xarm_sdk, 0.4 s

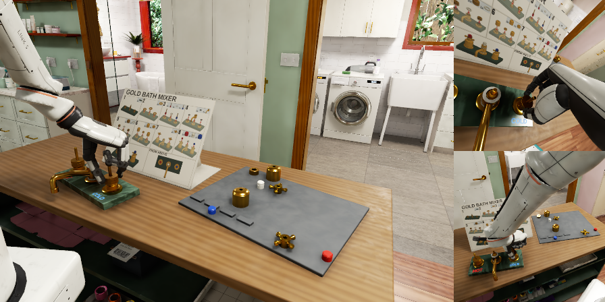R 568 23 77, 1 0 -100, 58 -82 0, 16, tips 13 39 177, 31 91 179, 9 63 98, -14 59 89, -31 58 80. Base. Camera -191 -369 464, 93 6 -36, 8 -100 2
arm.set_servo_cartesian([568.3, 23.3, 76.8, 179.9, -0.5, 35.1])
arm.set_gripper_position(103)
arm.move_thumb(12.8, 39.3, 177.0)
arm.move_index(30.8, 91.2, 179.1)
arm.move_middle(9.1, 63.0, 98.2)
arm.move_ring(-14.2, 59.1, 88.5)
arm.move_little(-31.0, 58.0, 79.7)
base.move(0.0, 0.0, 0.0)

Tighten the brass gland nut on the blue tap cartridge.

arm.set_servo_cartesian([567.8, 23.3, 76.5, 179.9, -0.4, 35.1])
arm.set_gripper_position(28)
arm.move_thumb(22.4, 36.9, 176.1)
arm.move_index(21.9, 93.6, 178.8)
arm.move_middle(9.1, 62.9, 97.4)
arm.move_ring(-14.2, 59.1, 88.7)
arm.move_little(-30.6, 58.1, 79.6)
base.move(0.1, 0.0, 0.0)
